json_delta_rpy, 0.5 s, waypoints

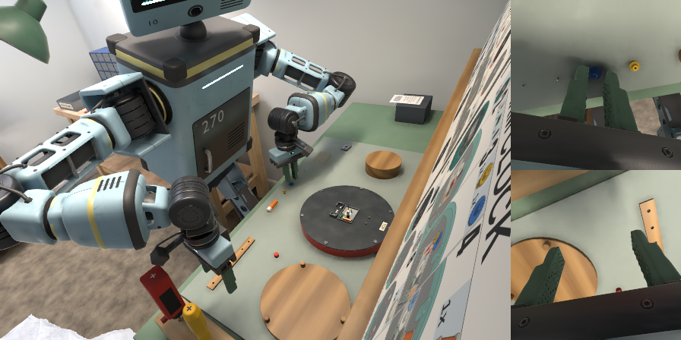R 356 -371 129, -1 0 -100, -99 15 1, 70. L 263 70 48, 0 -1 -100, -43 -90 0, 17. Base. Camera 722 -583 651, -56 60 -57, 80 58 -18

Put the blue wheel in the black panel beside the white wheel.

{"right": {"position": {"x": 0.1, "y": -0.1, "z": -0.1}}, "left": {"position": {"x": 0.3, "y": -1.1, "z": -19.0}, "rotation": {"roll": 0.0, "pitch": 0.0, "yaw": -0.1}}}
